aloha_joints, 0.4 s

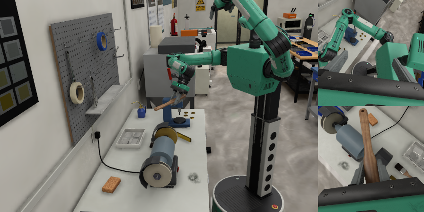R joints 89 29 -88 106 56 -81 -118, 655 -60 428, 57 5 -82, 26 -96 11, 30. L joints 124 29 -60 82 -29 93 -9, 386 42 932, -31 -68 -66, -95 21 23, 110. Torso joints 857. Camera 1436 1291 1029, -42 -83 -37, -88 47 -5
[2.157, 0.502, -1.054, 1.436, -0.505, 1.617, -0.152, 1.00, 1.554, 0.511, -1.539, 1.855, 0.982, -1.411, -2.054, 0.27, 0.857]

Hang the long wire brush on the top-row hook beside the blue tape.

[2.158, 0.502, -1.054, 1.436, -0.505, 1.617, -0.152, 1.00, 1.659, 0.569, -1.449, 1.834, 1.052, -1.568, -1.917, 0.19, 0.857]
